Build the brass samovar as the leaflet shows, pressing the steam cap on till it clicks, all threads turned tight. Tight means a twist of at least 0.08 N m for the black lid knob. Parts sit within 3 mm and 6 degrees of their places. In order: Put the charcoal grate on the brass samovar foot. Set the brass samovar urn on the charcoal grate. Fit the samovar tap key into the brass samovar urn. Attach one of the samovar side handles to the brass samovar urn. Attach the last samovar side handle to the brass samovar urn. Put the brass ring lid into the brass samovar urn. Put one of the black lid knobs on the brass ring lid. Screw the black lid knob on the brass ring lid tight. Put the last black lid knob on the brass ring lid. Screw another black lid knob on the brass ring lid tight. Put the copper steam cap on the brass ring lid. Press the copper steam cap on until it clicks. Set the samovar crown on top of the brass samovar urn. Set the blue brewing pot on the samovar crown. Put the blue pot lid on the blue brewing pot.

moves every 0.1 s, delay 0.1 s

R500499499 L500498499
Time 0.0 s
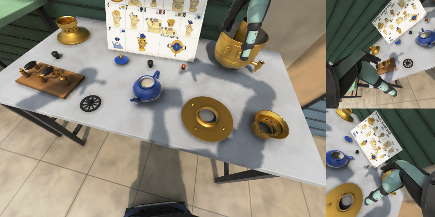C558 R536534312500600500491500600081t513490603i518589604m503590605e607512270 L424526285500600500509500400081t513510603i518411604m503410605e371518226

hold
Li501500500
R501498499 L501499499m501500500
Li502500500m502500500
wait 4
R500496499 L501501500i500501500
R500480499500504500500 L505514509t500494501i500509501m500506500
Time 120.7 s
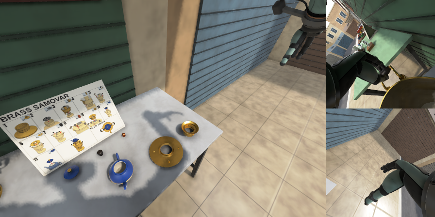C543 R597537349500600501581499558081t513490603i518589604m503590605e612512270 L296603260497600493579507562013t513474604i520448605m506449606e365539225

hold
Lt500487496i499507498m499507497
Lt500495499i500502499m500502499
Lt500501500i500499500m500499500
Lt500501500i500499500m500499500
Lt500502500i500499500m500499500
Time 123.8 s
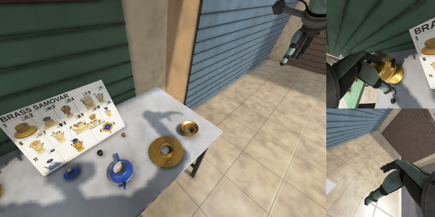C543 R597537349500600501581499558081t513490603i518589604m503590605e612512270 L361585297494600498600506492081t513508604i520413605m505413605e367530223

L548506524500517498500e498521529
L548506523500517498500e500521530
L548508522501517499500
L548509521501517499500
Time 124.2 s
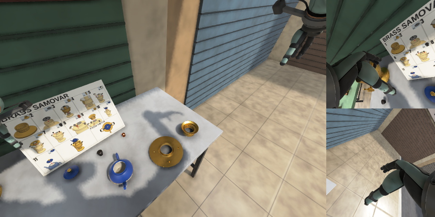C543 R597537348500600501581499558081t513490603i518589604m503590605e612512269 L382588308495600499594504467081t513508604i520413605m505413605e366539235

L548511518500517499500
L549512517500518499500
L549513515500518499500
L549514513500517499500
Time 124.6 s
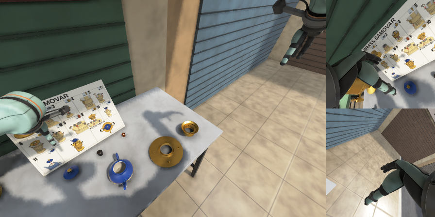C543 R597537348500600501581499558081t513490603i518589604m503590605e612512269 L404594316496600500582504443081t513508604i520413605m505413605e369548249

L549516511500517499500
L549517510501517498500
L549517509501517498500e522530526
L549517509500517499500
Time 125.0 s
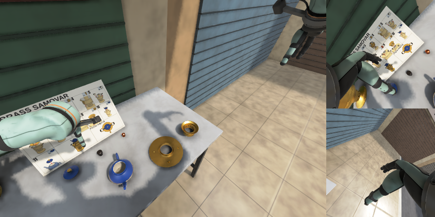C543 R597537348500600501581499558081t513490603i518589604m503590605e612512269 L426602322497600501564503424081t513508604i520413605m505413605e377558263

L549518509500516499500
L548518509500516499500
L548518509500516499500
L548518509500515499500
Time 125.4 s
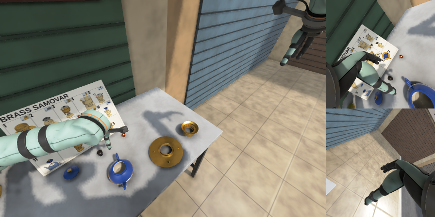C543 R597537348500600501581499558081t513490603i518589604m503590605e612512269 L447610326498600501543502410081t513508604i520413605m505413605e388570273

L548518508500515499500
L548518509500515499500
L548518509500514499500
L548518509500513499500
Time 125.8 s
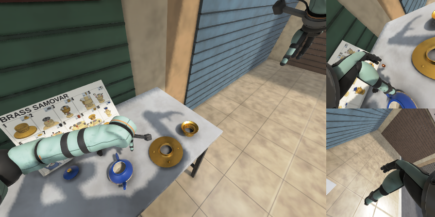C543 R597537348500600501581499558081t513490603i518589604m503590605e612512269 L469619330499600500522500402081t513508604i520413605m505413605e402579281

L548518509501513499500
L547520509500512499500
L545522509500511499500
L543523509501510499500
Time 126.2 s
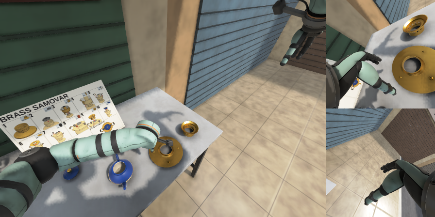C543 R597537348500600501581499558081t513490603i518589604m503590605e612512269 L491628334499600500503500400081t513508604i520413605m505413605e419585286

L535527507501509499500
L524529505500507499500
L511519503500504499500
hold
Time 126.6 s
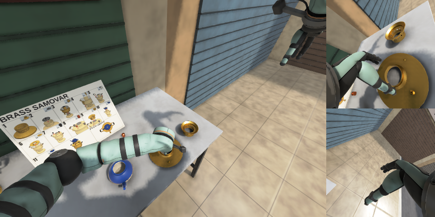C543 R597537348500600501581499558081t513490603i518589604m503590605e611512269 L505640337499600499491499400081t513508604i520413605m505413605e432589287

hold
L498499499
hold
hold
hold
